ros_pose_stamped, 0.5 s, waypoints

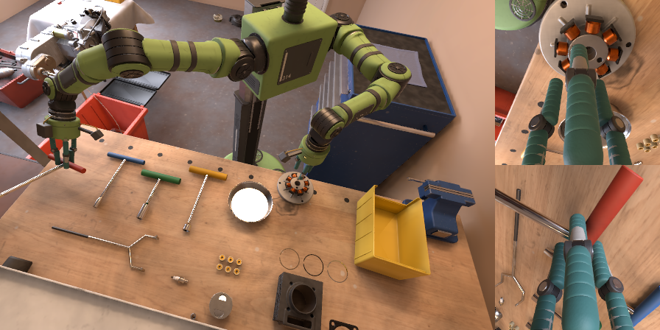R -7 -785 94, 36 -43 -83, -93 -15 -33, 26. L 397 -134 103, 0 0 -100, 98 22 0, 35. Camera 629 -560 760, -43 35 -83, 53 85 8
right_pose: {position: {x: -0.0073, y: -0.7850, z: 0.0940}, orientation: {x: 0.699, y: -0.653, z: 0.291, w: 0.039}}
right_gripper: {position: 0.0265}
left_pose: {position: {x: 0.3968, y: -0.1342, z: 0.1032}, orientation: {x: -0.624, y: -0.781, z: 0.000, w: 0.000}}
left_gripper: {position: 0.0349}

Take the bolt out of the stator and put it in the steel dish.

right_pose: {position: {x: -0.1049, y: -0.7340, z: 0.0764}, orientation: {x: 0.788, y: -0.610, z: 0.086, w: 0.014}}
right_gripper: {position: 0.0004}
left_pose: {position: {x: 0.3967, y: -0.1339, z: 0.1032}, orientation: {x: -0.624, y: -0.781, z: 0.000, w: 0.000}}
